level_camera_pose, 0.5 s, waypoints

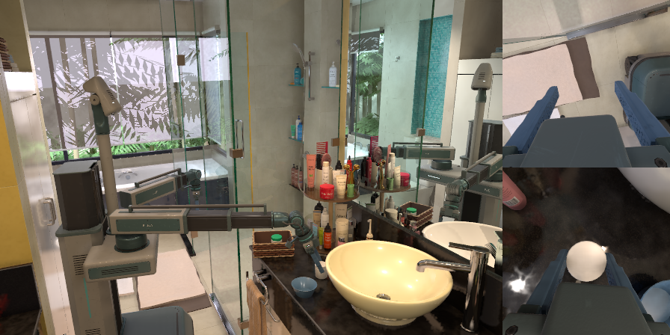R 275 828 1435, 44 90 -7, -16 0 -99, 50. L -369 853 2203, 0 100 0, 21 0 -98, 80. Camera 880, -1 26 97, 100 3 0
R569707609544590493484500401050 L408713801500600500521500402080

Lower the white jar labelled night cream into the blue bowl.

R561697609566573483476500403042
